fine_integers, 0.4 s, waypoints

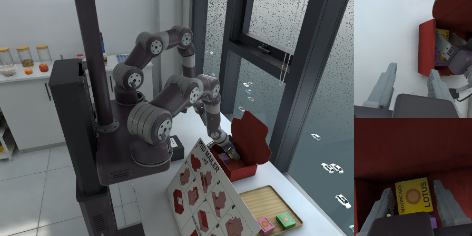R 542 43 32, 59 0 -81, 0 -100 -1, 63. L 463 198 134, 34 -43 -84, -15 -90 40, 50. Base. Camera -59 -753 838, 29 80 -53, 94 -33 1
54193,4260,3162,-29816,98,-9703,6285,46281,19799,13377,26558,-1053,5124,5026,0,0,0

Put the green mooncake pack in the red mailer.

51444,1405,10789,-29817,96,-9712,6285,46222,19820,13415,26566,-1055,5128,5026,15,-26,0
